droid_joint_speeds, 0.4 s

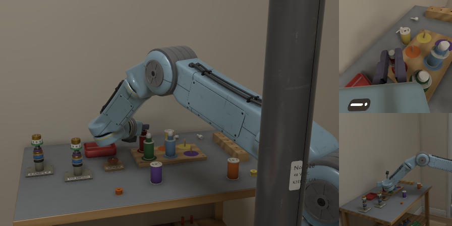R joints -27 66 0 68 -114 79 -70, 769 154 897, 68 -69 -25, -72 -70 -1, 13. Torso joints 496. Base. Camera -416 413 1297, 92 -27 -28, -28 -96 0

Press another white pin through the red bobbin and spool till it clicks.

[0.00, 0.00, 0.00, 0.01, 0.00, 0.00, 0.01, 1.00, 0.000, 0.000, 0.000, 0.000]
